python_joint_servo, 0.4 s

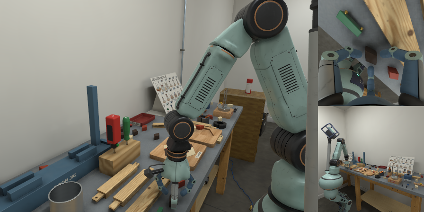R joints -39 12 132 -13 29 107, 250 216 19, 0 0 -100, 54 -84 0, 45, tips 0 -31 133, 27 15 133, -27 15 133. Torso joints 233. Base. Camera -35 677 487, 59 -76 -29, -79 -62 2
arm.servo_j([-0.674, 0.204, 2.311, -0.221, 0.504, 1.866])
arm.gripper.move(0.045)
arm.move_thumb(0.000, -0.031, 0.133)
arm.move_index(0.027, 0.015, 0.133)
arm.move_middle(-0.027, 0.015, 0.133)
torso.move(0.233)
base.move(0.000, 0.000, 0.000)

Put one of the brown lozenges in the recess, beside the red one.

arm.servo_j([-0.674, 0.205, 2.312, -0.222, 0.503, 1.867])
arm.gripper.move(0.035)
arm.move_thumb(0.000, -0.028, 0.133)
arm.move_index(0.022, 0.012, 0.133)
arm.move_middle(-0.022, 0.013, 0.133)
